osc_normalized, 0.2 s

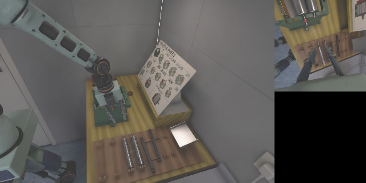R 468 52 183, 23 0 -97, 97 0 23, 36. Base. Camera 406 -412 700, 24 75 -62, 96 -27 4

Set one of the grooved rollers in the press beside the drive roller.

[0.051, -0.241, -0.150, -0.010, 0.137, -0.001, 0.48, 0.000, 0.000, 0.000]
